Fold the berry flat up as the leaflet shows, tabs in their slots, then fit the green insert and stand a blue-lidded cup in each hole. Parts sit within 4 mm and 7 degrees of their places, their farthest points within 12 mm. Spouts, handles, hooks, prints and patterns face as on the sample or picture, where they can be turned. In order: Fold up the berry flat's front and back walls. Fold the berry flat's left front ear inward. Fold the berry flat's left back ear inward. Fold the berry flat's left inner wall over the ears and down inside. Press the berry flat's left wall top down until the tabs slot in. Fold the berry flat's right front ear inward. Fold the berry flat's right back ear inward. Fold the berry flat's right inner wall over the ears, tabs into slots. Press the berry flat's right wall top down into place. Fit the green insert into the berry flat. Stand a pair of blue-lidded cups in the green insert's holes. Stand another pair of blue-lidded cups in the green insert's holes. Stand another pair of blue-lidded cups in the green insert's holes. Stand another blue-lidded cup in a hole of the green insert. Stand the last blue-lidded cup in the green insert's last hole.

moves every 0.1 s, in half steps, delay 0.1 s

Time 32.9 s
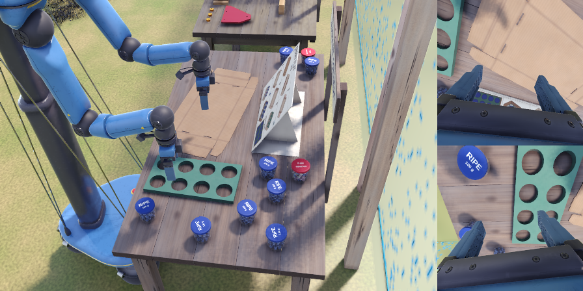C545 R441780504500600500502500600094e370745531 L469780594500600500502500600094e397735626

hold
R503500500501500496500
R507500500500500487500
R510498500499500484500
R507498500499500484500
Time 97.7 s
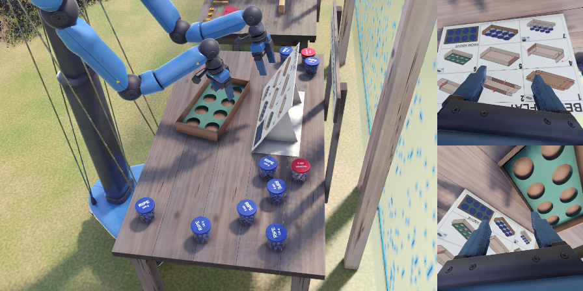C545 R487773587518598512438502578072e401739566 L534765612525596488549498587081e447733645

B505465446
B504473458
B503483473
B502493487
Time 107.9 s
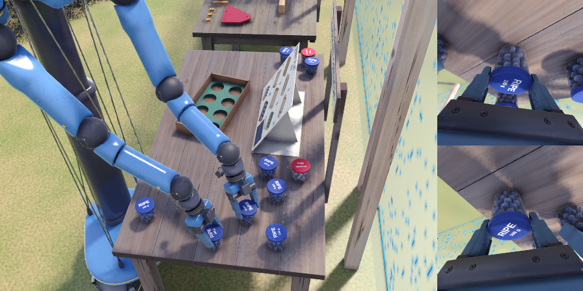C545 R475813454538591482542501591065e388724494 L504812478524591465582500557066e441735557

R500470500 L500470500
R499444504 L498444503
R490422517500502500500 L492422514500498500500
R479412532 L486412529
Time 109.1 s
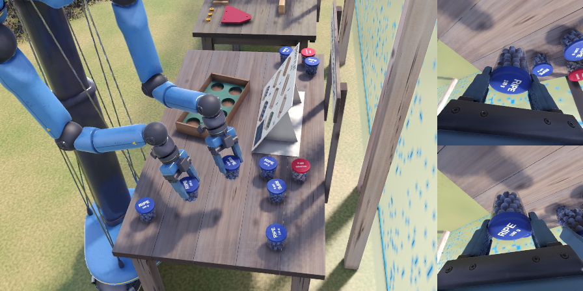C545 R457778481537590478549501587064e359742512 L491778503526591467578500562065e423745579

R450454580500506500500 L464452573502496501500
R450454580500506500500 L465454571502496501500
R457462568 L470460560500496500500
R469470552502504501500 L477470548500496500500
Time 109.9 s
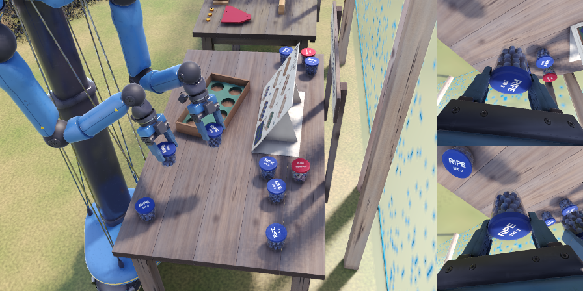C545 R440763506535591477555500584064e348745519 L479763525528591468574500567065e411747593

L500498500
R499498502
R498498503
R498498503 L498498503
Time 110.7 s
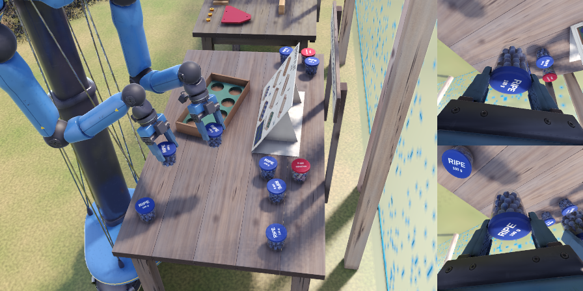C545 R440763506535591477555500584064e348745519 L479763525528591468574500567065e411747593

B499501503
B494502515
B488504532
B482507548
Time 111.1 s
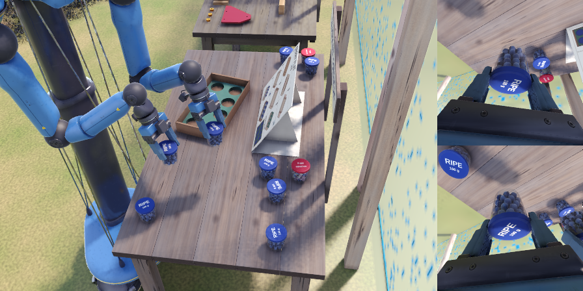C545 R442763509536591478552500585064e348745520 L480763530529591470572500569065e410747594

B478509559
B476509564
R498498506498500499500 B477508563
B479507556
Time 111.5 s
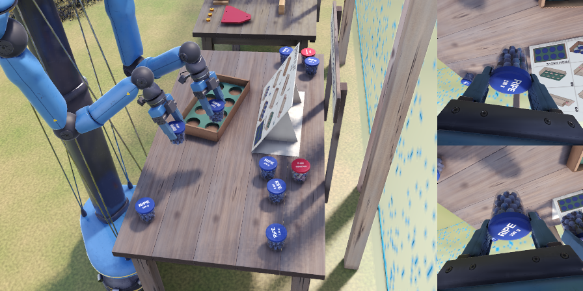C545 R447763536539591485536500593064e353745527 L481763563534591475559501581065e402747612

B484506544
B490503529
B497501513
R504500495 B503503511
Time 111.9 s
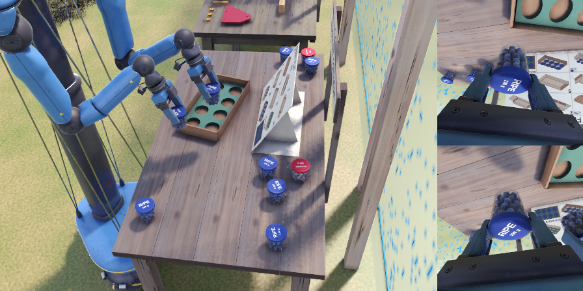C545 R447763553541590489524500597064e356745534 L477762584537590479549501587065e392747624

B509510524
B513517541
B517522554
B519525562
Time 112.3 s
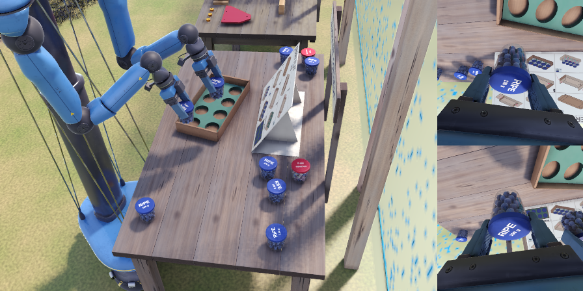C545 R456763562542590494515499599064e364745536 L483762596539591483540500592065e394747629

B519526564
B518524560
B515520550
B511514537
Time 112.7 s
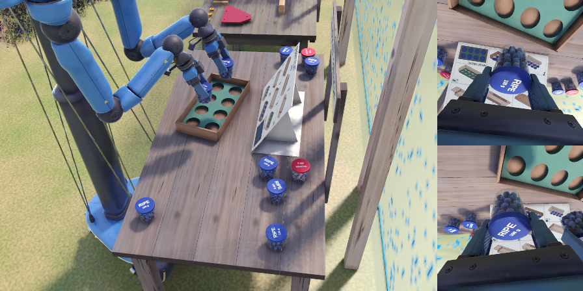C545 R472763591542591501497501600064e386745546 L493763629541591490522501597065e398747643

B505507520
hold
hold
hold
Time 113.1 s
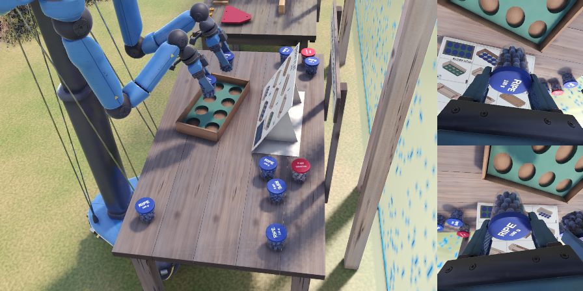C545 R474763598542591503491500600064e394745551 L493763638541591492517501599065e398747648

hold
hold
hold
hold
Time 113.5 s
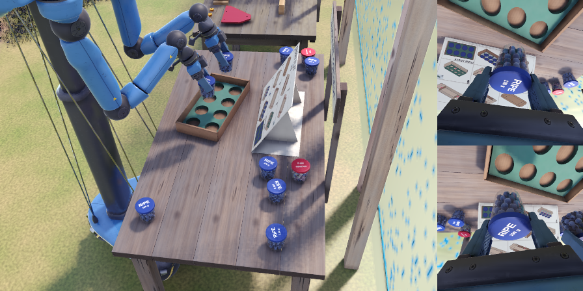C545 R474763597542590504491500600064e393745551 L492763637542591492517500598065e398747648

hold
hold
hold
R498502499 L498502499
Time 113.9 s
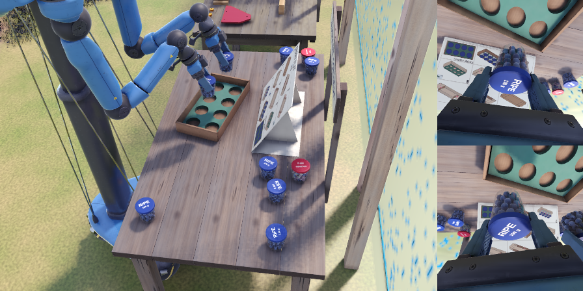C545 R474763598542590504491500600064e393745551 L493763637542591492517500598065e398747648

R500512500e500514500 L500514500e500514500
R502528501e502530501 L502528501e503530500
R502540501e500540500 L502538501e500540500
R500548500e497542498 L500548500e494540501
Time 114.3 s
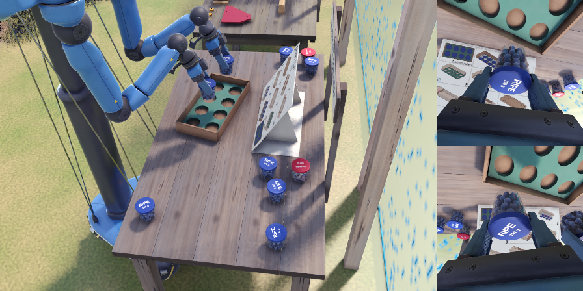C545 R474768598542591503491500600064e393749551 L493767637541591492517500598065e398750648

R498548499e497542498 L498548499e494540501
R497540500e500540500 L498540499e500540500
R497536500e502540501 L497536500e500540500
R500538500e500540500 L499538502e500540500
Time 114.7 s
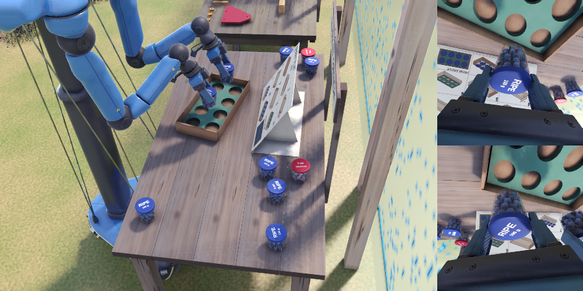C545 R474778598542590504491500600064e393758550 L493778637542591492517500598065e397759648

R500538500e500540500 L500538500e500540500
R500538500e500540500 L500538500e503540500
R500538500e502540501 L500538500e503540500
R500538500e502540501 L500538500e500540500
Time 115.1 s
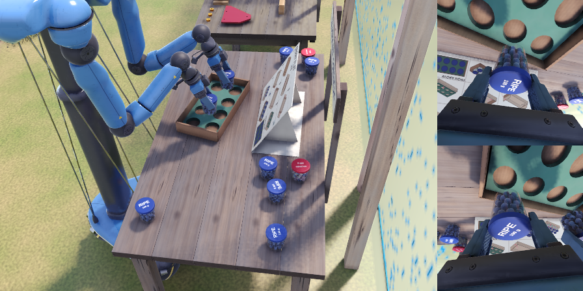C545 R474787598542590504491500600064e393767550 L493787637541591492517500598065e397768648

R498532499e502540501 L500532500e503540500
R498518499e505532504 L498518499e506534499
hold
hold
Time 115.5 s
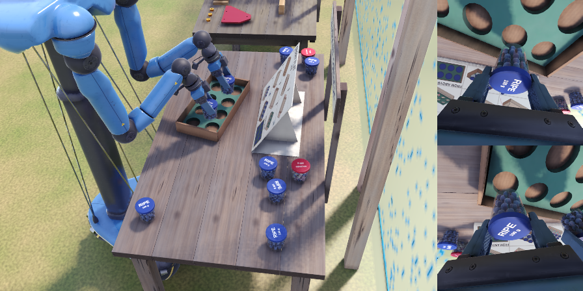C545 R474793598542591504491500600064e393775551 L493792637542591492517500599065e398776648

L499500502
hold
hold
R501520498 L501520498
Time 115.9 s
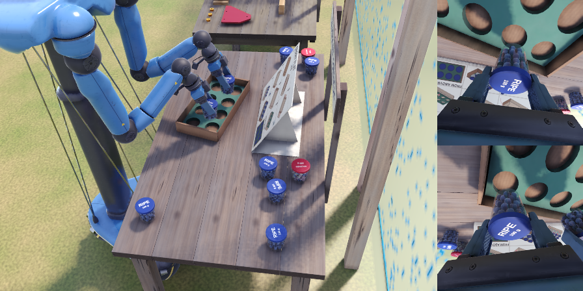C545 R474793598542590504491500600064e393775551 L493792637542591492517500598065e398776648

R502538497 L502540497
R501540498 L501542498
R500534500 L500536500
R498522499 L497522500
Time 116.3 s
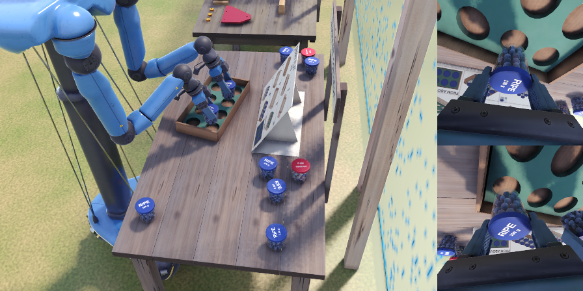C545 R475800597542591503492500600064e391776549 L493800637541591492517500598065e395776648

hold
L500498500
hold
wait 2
R502498501 L501500498
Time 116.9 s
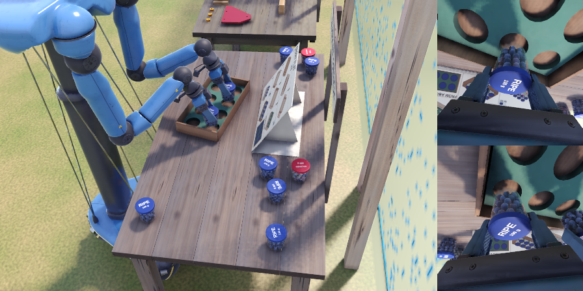C545 R475802597542591504491500600064e390776548 L493802637541591492517500598065e394776648

hold
R501500498
hold
R500500500 L500498500
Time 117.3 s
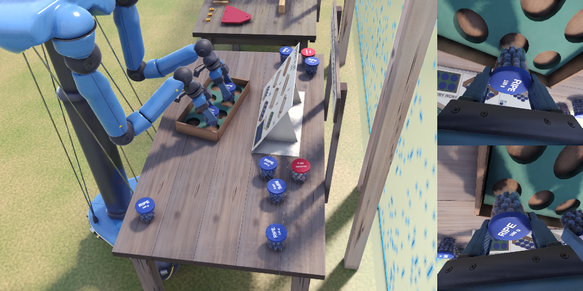C545 R475802597542591504491500600064e391776549 L493802637541591492517500598065e394776648

hold
R497510500 L497510500
R494530501 L494530501
R494542501 L493540500
R496542499 L494542501
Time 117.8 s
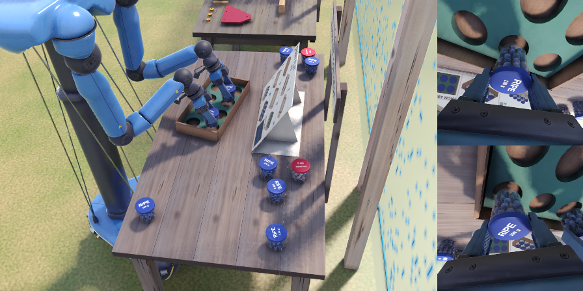C545 R475806597542591503491500600064e390776548 L493805637542591492517500598065e393776648

R498532499500500500513 L497532500500500500513
hold
hold
L500500500
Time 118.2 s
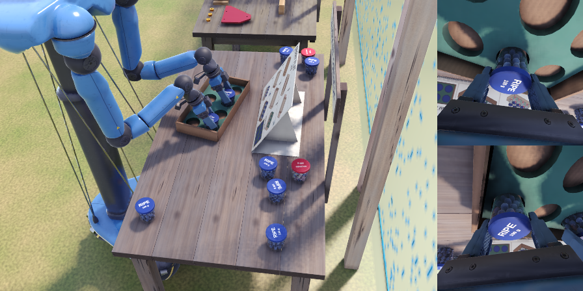C545 R474812597542590503492500600064e388776547 L492812637542591492517500598065e390776648

hold
hold
R500484500 L500484500
R500458500 L500458500
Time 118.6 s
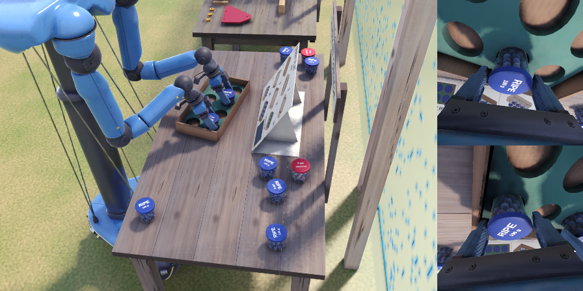C545 R474812597542591503492500600077e388776547 L492812637541591492517500598078e390776648

R503432492 L502432491500502500500
R509414482 L505414476
R520420463500502500500 L510420453502504501500
R532444437500506500500 L515444426502508501500
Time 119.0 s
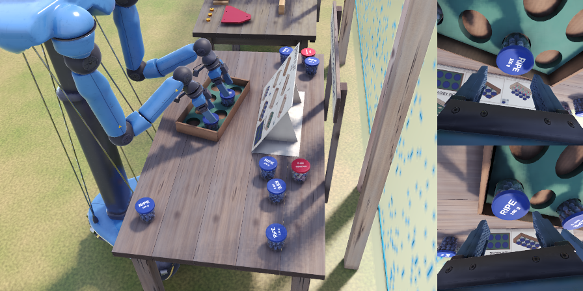C545 R475798595543590504491500600077e391776549 L493798634542591492518500598078e395776648

R540468420500506500503 L519470407500512500500
R542488409500506500500 L522488397500512500500
R540498405499506502500 L520498395500512500503
R541500404499506502500 L521500398500512500500
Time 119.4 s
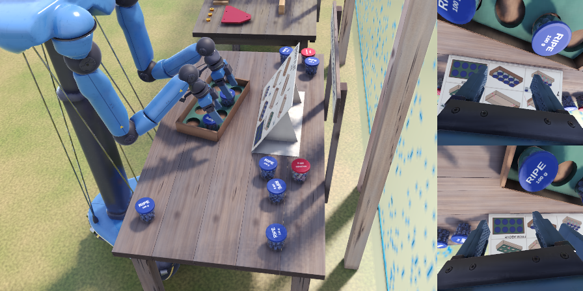C545 R484790579542591502495500600081e395775548 L497790615541591490525499597078e408776645

R541500404500506500500 L521500404498512499500
R540500403498506499500 L524500408497512500500
R538500401498506499500 L522500409499512502503
R537500403500506500500 L522500414500510500500
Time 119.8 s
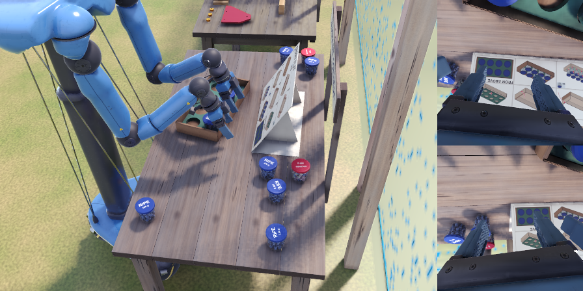C545 R493790557542591500500500600080e399775545 L503790593540591486534500594081e418774637

R535498402500506500503 L521500418498510499500
R534498401498506499500 L523498422498512499500
R534498401498506499500 L523498425500512500500
R534500401 L521498428500510500500
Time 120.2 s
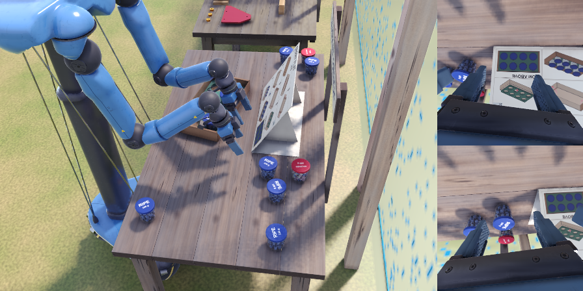C545 R502790535542591499504500600080e406773540 L508790575538591483542500591082e427770628

R532500399500504500500 L521500431500510500503
R532500399500506500500 L523500432498510499500
R531498401498506499500 L522498437498510499500
R529498400498506499500 L521498441500510500500
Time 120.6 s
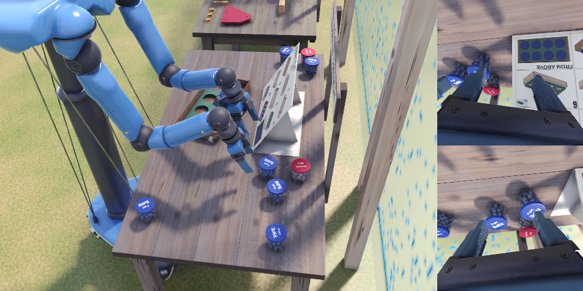C545 R510790513542591498507499600083e415770533 L514790559537591480548499587082e434765619

R528498399498506499503 L523498442500510500500
R528498399 L522500444498510499500
R528498399500504500500 L521500445498508499500
R528500399500506500500 L521498448500508500500
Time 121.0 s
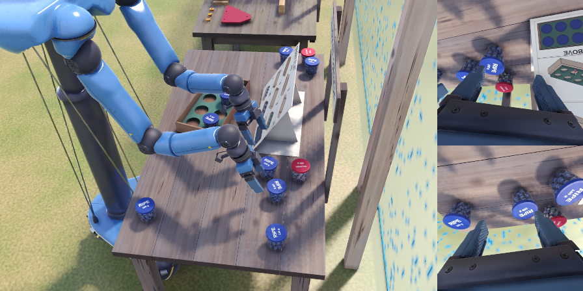C545 R517790491542591496511500599083e423764523 L519790546535591477555499584085e441758611

R526500397498506499504 L523498449500510500500
R525500399498504499500 L523500452499510502503
R525508402500504500500 L522510454499508502500
R525526406500504500500 L519526457498508499500
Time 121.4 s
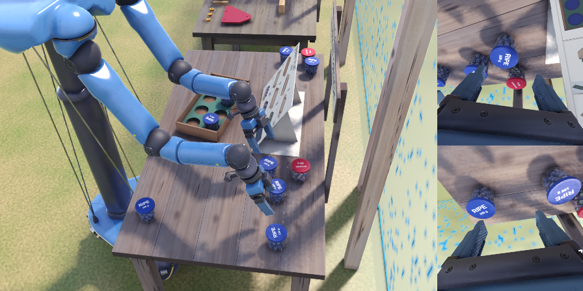C545 R524791468542591494514500599087e432755511 L524791535533591475561500580085e447750604

R518542429497504500500 L514542468498506499500
R509552464 L508552483
R503544490 L504544495500502500500
R500520500 L499518502
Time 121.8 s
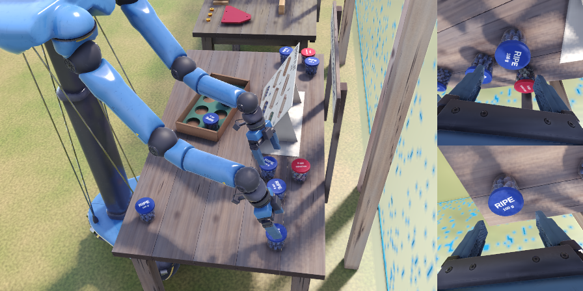C545 R528799452541591493517500599087e438745502 L528800528532591473564500577088e451743599

hold
hold
L500500500
hold
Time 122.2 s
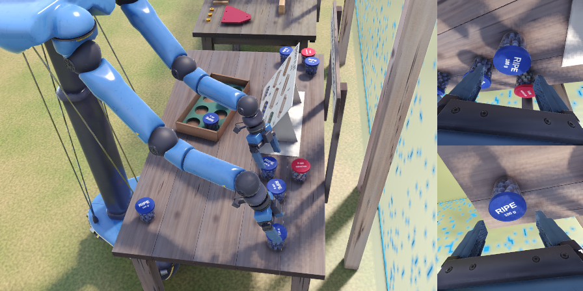C545 R528802452541591492517501599087e438745502 L528802528532591473564500577088e451743599

hold
R500520500 L499520502
R500542500501500498500 L499540502
R501548498 L499548502498498499500
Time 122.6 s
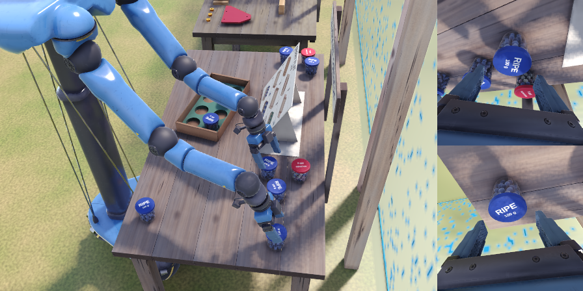C545 R528804452541591492517501599087e438745502 L528804528532591473564500577088e451743599

R500544497 L500542500
R498526499 L497526500
hold
hold
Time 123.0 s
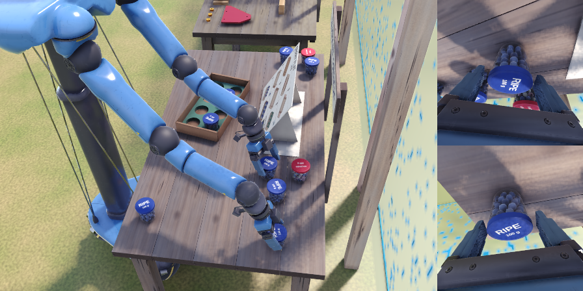C545 R528813452542591493517500599087e439743501 L528813528533591473564500577088e452742598

R499498502500500500473 L500498500500500500472
hold
hold
hold
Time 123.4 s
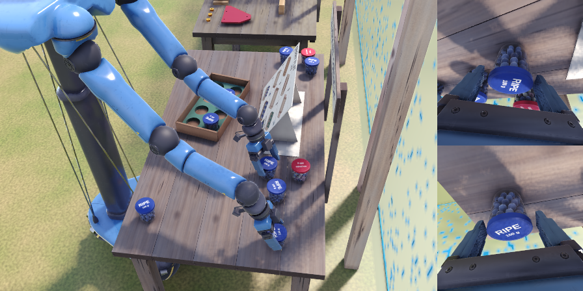C545 R528813452542591493517500599087e439743501 L528813528533591473564500577088e452741598

hold
hold
hold
hold
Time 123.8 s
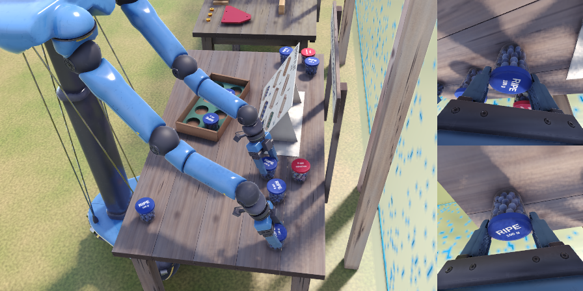C545 R528813452542591493517500599067e439743501 L528813528533591473564500577065e452741598

R500494500 L499494502
R500470500 L499470502
R498442503 L499442502
R489422522 L491424516500498500500
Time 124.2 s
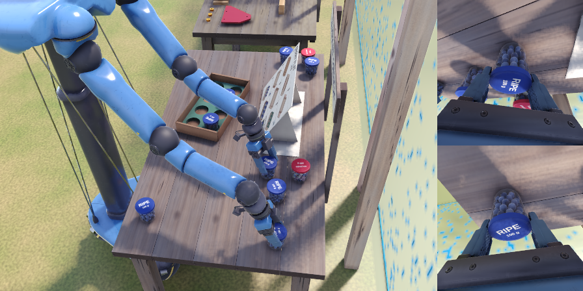C545 R528810452542591493517500599065e439744501 L528810528533591473564500577065e451743599

R477416545500498500500 L482418531500496500500
R464430568500496500500 L474432548500492500500
R458450583502494501500 L470452560500490500500
R455468594502494501500 L467468565500488500500
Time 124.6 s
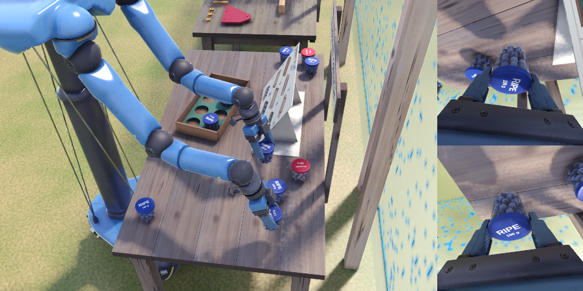C545 R523794460542590493516500599065e432753508 L524794534533591474561500579065e447751604

R453474594500494500500 L466474567500488500500
R451476596500494500500 L467476568500488500500
R451476596502494501500 L466476567502490501500
R453476597502494501500 L466478567503490500500
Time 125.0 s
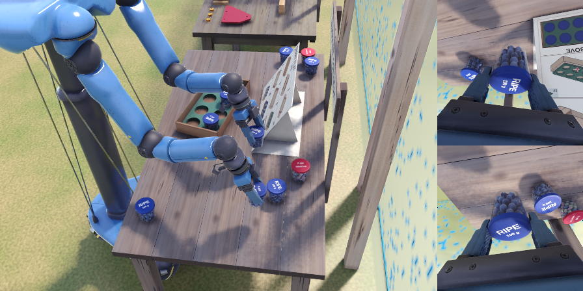C545 R512787481542590495511500599065e422764519 L516787548536590476554501584065e439760613

R453476597502494501500 L466478567501488498500
R453478594500494500500 L466476567500488500500
R455478591500494500500 L467478565500488500500
R462480579503494500500 L472482554500490500500
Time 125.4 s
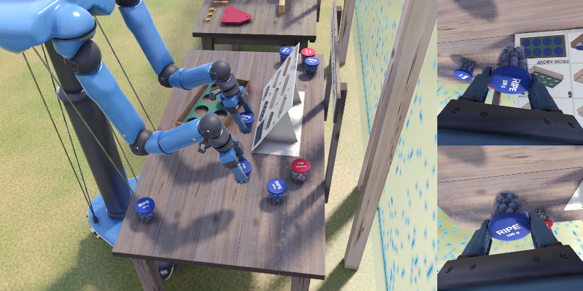C545 R501782501542591497507500600065e413770529 L508782563538590480547500588065e432766621

R470486560 L479486542502492501500
R485494531 L491492523
R496498509
L501500498500500500500
